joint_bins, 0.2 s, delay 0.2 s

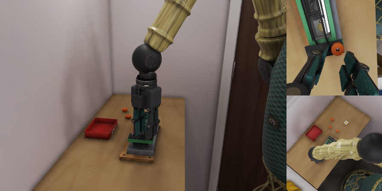R joints 156 -10 15 123 4 -31 144, 584 -54 990, 1 0 -100, -77 64 0, 34. Torso joints 609. Camera 631 663 1364, -5 -94 -34, -100 5 1

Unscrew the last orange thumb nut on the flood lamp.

128 128 128 128 128 128 128 37 128
